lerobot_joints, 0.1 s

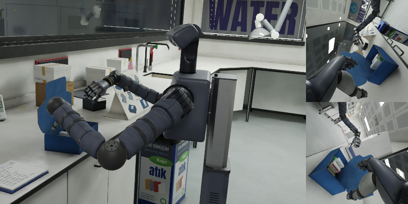R joints 36 51 -15 97 112 -68 -79, 558 -241 185, 50 43 -76, -7 89 45, 84, tips 15 -3 125, 21 96 126, 4 97 125, -12 97 121, -27 97 106. L joints 50 54 -40 102 113 -52 -73, 562 154 186, 49 -43 -76, 9 89 -45, 84, tips 15 3 124, 21 -96 126, 4 -96 126, -12 -97 122, -27 -94 107. Torso joints 719. Base. Camera -36 1468 622, 15 -96 -23, -98 -17 6
{"right_j1.pos": 35.5, "right_j2.pos": 51.4, "right_j3.pos": -14.7, "right_j4.pos": 96.5, "right_j5.pos": 111.9, "right_j6.pos": -68.4, "right_j7.pos": -78.7, "right_grip.pos": 88, "right_thumb_x.pos": 14.8, "right_thumb_y.pos": -2.9, "right_thumb_z.pos": 124.7, "right_index_x.pos": 21.0, "right_index_y.pos": 96.4, "right_index_z.pos": 125.8, "right_middle_x.pos": 3.7, "right_middle_y.pos": 96.5, "right_middle_z.pos": 125.4, "right_ring_x.pos": -12.4, "right_ring_y.pos": 97.1, "right_ring_z.pos": 121.4, "right_little_x.pos": -27.5, "right_little_y.pos": 96.9, "right_little_z.pos": 106.2, "left_j1.pos": 49.8, "left_j2.pos": 53.9, "left_j3.pos": -39.7, "left_j4.pos": 102.0, "left_j5.pos": 113.1, "left_j6.pos": -51.6, "left_j7.pos": -72.9, "left_grip.pos": 87, "left_thumb_x.pos": 15.0, "left_thumb_y.pos": 2.8, "left_thumb_z.pos": 124.4, "left_index_x.pos": 20.9, "left_index_y.pos": -96.0, "left_index_z.pos": 125.6, "left_middle_x.pos": 3.5, "left_middle_y.pos": -95.8, "left_middle_z.pos": 125.7, "left_ring_x.pos": -12.5, "left_ring_y.pos": -96.8, "left_ring_z.pos": 121.6, "left_little_x.pos": -27.1, "left_little_y.pos": -93.6, "left_little_z.pos": 107.5, "t1.pos": 719.4, "forward.pos": 0.0, "left.pos": 0.0, "turn_left.pos": 0.0}

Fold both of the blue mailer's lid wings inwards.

{"right_j1.pos": 41.7, "right_j2.pos": 42.7, "right_j3.pos": -14.0, "right_j4.pos": 80.8, "right_j5.pos": 116.6, "right_j6.pos": -79.0, "right_j7.pos": -102.9, "right_grip.pos": 88, "right_thumb_x.pos": 14.8, "right_thumb_y.pos": -2.9, "right_thumb_z.pos": 124.8, "right_index_x.pos": 21.0, "right_index_y.pos": 96.6, "right_index_z.pos": 125.8, "right_middle_x.pos": 3.8, "right_middle_y.pos": 96.8, "right_middle_z.pos": 125.3, "right_ring_x.pos": -12.4, "right_ring_y.pos": 97.2, "right_ring_z.pos": 121.3, "right_little_x.pos": -27.5, "right_little_y.pos": 97.7, "right_little_z.pos": 105.8, "left_j1.pos": 49.5, "left_j2.pos": 42.6, "left_j3.pos": -35.8, "left_j4.pos": 89.8, "left_j5.pos": 118.6, "left_j6.pos": -58.6, "left_j7.pos": -97.5, "left_grip.pos": 88, "left_thumb_x.pos": 15.2, "left_thumb_y.pos": 3.1, "left_thumb_z.pos": 124.3, "left_index_x.pos": 20.9, "left_index_y.pos": -96.2, "left_index_z.pos": 125.6, "left_middle_x.pos": 3.6, "left_middle_y.pos": -95.7, "left_middle_z.pos": 125.6, "left_ring_x.pos": -12.4, "left_ring_y.pos": -96.6, "left_ring_z.pos": 121.5, "left_little_x.pos": -27.9, "left_little_y.pos": -97.1, "left_little_z.pos": 105.6, "t1.pos": 719.5, "forward.pos": -0.1, "left.pos": 0.0, "turn_left.pos": 0.0}
